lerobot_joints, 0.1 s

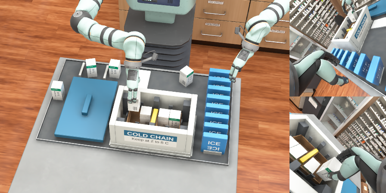R joints 86 29 -57 78 81 -102 94, 607 -19 187, 0 1 -100, 100 -1 0, 37, tips 13 13 105, 18 62 105, 3 63 105. L joints 31 98 -19 115 113 -65 26, 449 356 201, -1 0 -100, -91 42 0, 48, tips 13 -9 105, 18 -69 106, 4 -70 106. Torso joints 277. Base. Camera 1768 199 1579, -64 -10 -76, -15 99 0
{"right_j1.pos": 85.8, "right_j2.pos": 28.9, "right_j3.pos": -57.2, "right_j4.pos": 77.8, "right_j5.pos": 80.7, "right_j6.pos": -102.2, "right_j7.pos": 93.8, "right_grip.pos": 46, "right_thumb_x.pos": 12.9, "right_thumb_y.pos": 13.1, "right_thumb_z.pos": 104.7, "right_index_x.pos": 17.7, "right_index_y.pos": 62.4, "right_index_z.pos": 105.5, "right_middle_x.pos": 2.9, "right_middle_y.pos": 62.7, "right_middle_z.pos": 105.2, "left_j1.pos": 31.5, "left_j2.pos": 97.8, "left_j3.pos": -18.9, "left_j4.pos": 115.2, "left_j5.pos": 113.3, "left_j6.pos": -64.8, "left_j7.pos": 26.0, "left_grip.pos": 59, "left_thumb_x.pos": 12.5, "left_thumb_y.pos": -9.1, "left_thumb_z.pos": 104.7, "left_index_x.pos": 18.0, "left_index_y.pos": -69.4, "left_index_z.pos": 105.7, "left_middle_x.pos": 3.8, "left_middle_y.pos": -69.6, "left_middle_z.pos": 105.6, "t1.pos": 277.1, "forward.pos": 0.0, "left.pos": 0.0, "turn_left.pos": 0.0}

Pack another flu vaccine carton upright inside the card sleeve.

{"right_j1.pos": 85.2, "right_j2.pos": 28.7, "right_j3.pos": -57.4, "right_j4.pos": 77.6, "right_j5.pos": 79.8, "right_j6.pos": -101.5, "right_j7.pos": 93.6, "right_grip.pos": 28, "right_thumb_x.pos": 13.0, "right_thumb_y.pos": 25.3, "right_thumb_z.pos": 103.3, "right_index_x.pos": 17.4, "right_index_y.pos": 54.2, "right_index_z.pos": 104.2, "right_middle_x.pos": 3.1, "right_middle_y.pos": 57.7, "right_middle_z.pos": 104.1, "left_j1.pos": 31.5, "left_j2.pos": 97.8, "left_j3.pos": -18.9, "left_j4.pos": 115.2, "left_j5.pos": 113.3, "left_j6.pos": -64.8, "left_j7.pos": 26.0, "left_grip.pos": 59, "left_thumb_x.pos": 12.5, "left_thumb_y.pos": -9.0, "left_thumb_z.pos": 104.7, "left_index_x.pos": 18.0, "left_index_y.pos": -69.6, "left_index_z.pos": 105.7, "left_middle_x.pos": 3.8, "left_middle_y.pos": -69.8, "left_middle_z.pos": 105.6, "t1.pos": 277.1, "forward.pos": 0.1, "left.pos": -0.2, "turn_left.pos": 0.0}
